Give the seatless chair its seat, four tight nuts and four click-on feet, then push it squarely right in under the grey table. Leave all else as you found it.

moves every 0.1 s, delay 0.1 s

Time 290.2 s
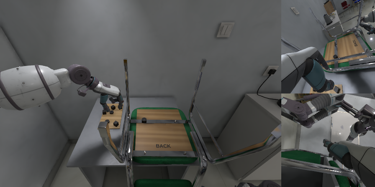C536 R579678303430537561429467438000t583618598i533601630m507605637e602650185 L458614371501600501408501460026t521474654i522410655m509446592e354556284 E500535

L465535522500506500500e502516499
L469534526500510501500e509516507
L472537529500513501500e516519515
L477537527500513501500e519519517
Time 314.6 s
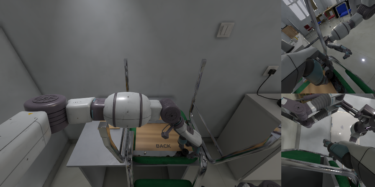C536 R579677303430537561429467438000t583618598i533601630m507605637e602650185 L553642326499600500403499526002t502457653i542425654m509445587e419575322 E500535

Lt512509500i488491500
Lt517509500i484492500
Lt514505500i486496500
Lt508496499i493505499
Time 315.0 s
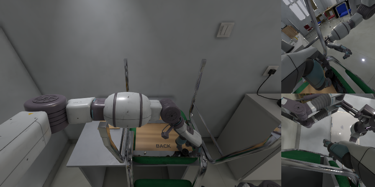C536 R579677303430537561429467438000t583618598i533601630m507605637e602650185 L553642326499600500403499526016t516466653i528416654m509445587e419575322 E500535

Lt504487497i499514497
Lt503482496i502518496
Lt499483496i503518496
Lt498483496
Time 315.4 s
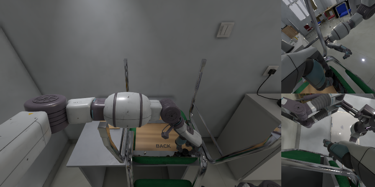C536 R579677303430537561429467438000t583618598i533601630m507605637e602650185 L553642326500600500403499526012t521464653i524419654m509445587e419575322 E500535

Lt497482496i504517495
Lt497481496i505518495
Lt497480496i505519495
Lt498479496i504519495
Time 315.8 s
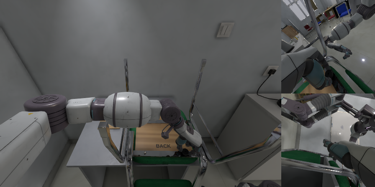C536 R579677303430537561429467438000t583618598i533601630m507605637e602650185 L553642326500600500403500526010t515463653i528419655m509445587e419575322 E500535

Lt500479496i503520494
Lt501478496i501520494
Lt504479497i499520494
Lt497497500i503504499
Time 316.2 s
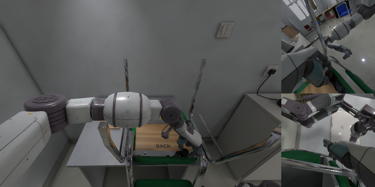C536 R579677303430537561429467438000t583618598i533601630m507605637e602650185 L553641326500600500403499526004t507458653i537423655m509445587e419575322 E500535

Lt496500500i504500500
Lt497502500
Lt502505500i499496500
L500501500t509509500i491492500
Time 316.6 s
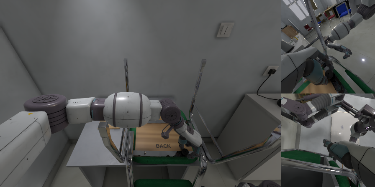C536 R579677303430537561429467438000t583618598i533601630m507605637e602650185 L553642326499600500403499526002t501458653i542425654m509445587e419575322 E500535

Lt516510500i485491500
Lt516507500i484494500
Lt511500499i491501499
Lt506490498i497510498
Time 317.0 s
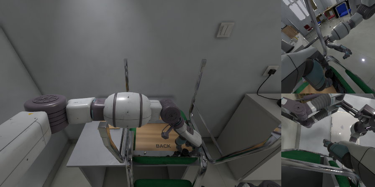C536 R579677303430537561429467438000t583618598i533601630m507605637e602650185 L553642326499600500403499526017t519467653i525415654m509445587e419575322 E500535

Lt503483496i501517496
Lt499482496i502518496
Lt498483496
Lt498482496i504517495
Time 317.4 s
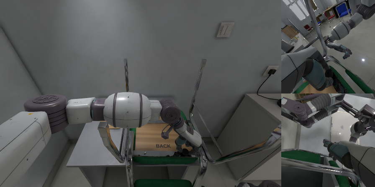C536 R579677303430537561429467438000t583618598i533601630m507605637e602650185 L553642326500600500403499526012t520464653i523419654m509445587e419575322 E500535

Lt498482496i505518495
Lt498481496i505518495
Lt499480496i505519495
Lt500479497i504519495
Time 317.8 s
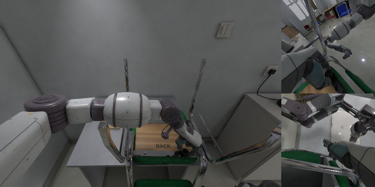C536 R579677303430537561429467438000t583618598i533601630m507605637e602650185 L553642326500600500403500526010t514463653i529420654m509445587e419575322 E500535

Lt502479497i502519495
Lt504480497i499518494
Lt497497500i503503499
Lt496500500i503500500
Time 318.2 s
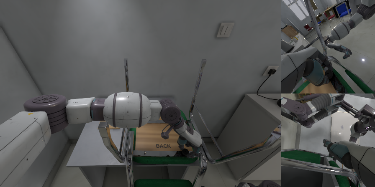C536 R579677303430537561429467438000t583618598i533601630m507605637e602650186 L553642326499600500403499526000t506456653i539426654m509445587e419575322 E500535

Lt496502500i504499500
Lt499504500i501497500
Lt506508500i495493500
Lt513510500i487491500
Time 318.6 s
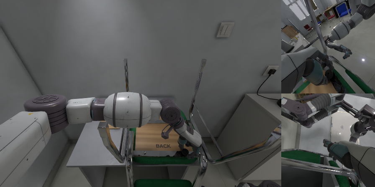C536 R579677303430537561429467438000t583618598i533601630m507605637e602650185 L553642326499600500403499526004t503459653i542424654m509445587e419575322 E500535

Lt517508500i484492500
Lt513503499i488498499
Lt507494498i494507498
Lt503485497i499515497
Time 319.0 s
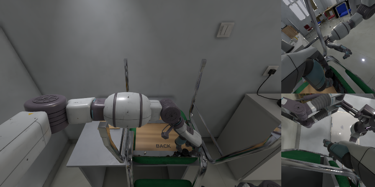C536 R579677303430537561429467438000t583618598i533601630m507605637e602650185 L553642326499600500403499526015t521466653i525416654m509445587e419575322 E500535

Lt502482497i501517497
Lt499484496i503517496
Lt498483496
Lt497483496i505517495
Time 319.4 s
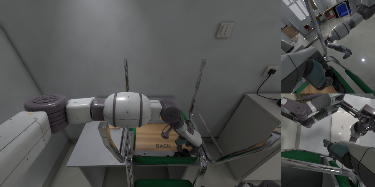C536 R579677303430537561429467438000t583618598i533601630m507605637e602650185 L553642326500600500403499526011t520463653i524419654m509445587e419575322 E500535

Lt497482496i505518495
Lt497481496i505518495
Lt499480496i504519494
Lt500479497i502519495
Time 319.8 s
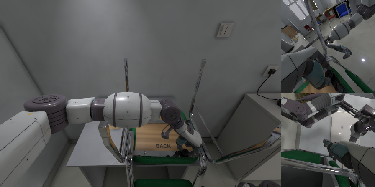C536 R579677303430537561429467438000t583618598i533601630m507605637e602650186 L553642326500600500403500526009t514462653i530421655m509445587e419575322 E500535

Lt502479497i500519495
Li498519495
Lt496498499i503503499
Lt495501500i504499499
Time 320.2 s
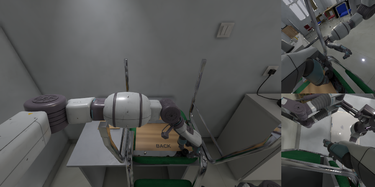C536 R579677303430537561429467438000t583618598i533601630m507605637e602650186 L553642326500600500403499526000t505456653i539426655m509445587e419575322 E500535

Lt497502500i503498499
Lt503506500i498494500
Lt511509500i490491500
Lt516510500i484491500
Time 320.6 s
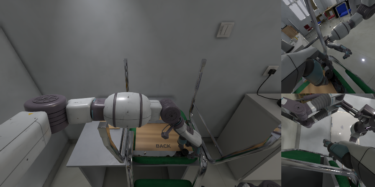C536 R579677303430537561429467438000t583618598i533601630m507605637e602650185 L553642326499600500403499526006t504460653i540422654m509445587e419575322 E500535

Lt515506500i486496500
Lt510498499i492503499
Lt505488498i498512498
Lt503482496i501517496
